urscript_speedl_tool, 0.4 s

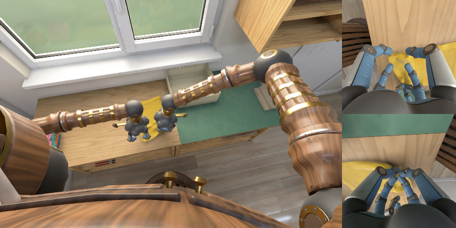R -47 891 379, -15 99 -2, -58 -11 -81, 2, tips 0 -11 179, 8 7 177, -5 10 178, -19 -1 173. L -193 869 332, -11 99 -2, -83 -8 56, 57, tips 0 38 179, 38 0 179, 0 -38 179, -38 0 179. Base. Camera 1778, 0 88 47, 100 0 0

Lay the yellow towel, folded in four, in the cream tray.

speedl(in_tool([0.000, 0.000, 0.000, 0.00, 0.00, 0.00]), a=5) # right
rq_move(255) # right
set_thumb([0.000, 0.000, 0.000]) # right
set_index([0.000, 0.000, 0.000]) # right
set_middle([0.000, 0.000, 0.000]) # right
set_ring([0.000, 0.000, 0.000]) # right
speedl(in_tool([0.008, 0.000, 0.046, 0.00, 0.00, 0.00]), a=5) # left
rq_move(175) # left
set_thumb([0.000, 0.000, 0.000]) # left
set_index([0.000, 0.000, 0.000]) # left
set_middle([0.000, 0.000, 0.000]) # left
set_ring([0.000, 0.000, 0.000]) # left
set_base([0.000, 0.000, 0.000])
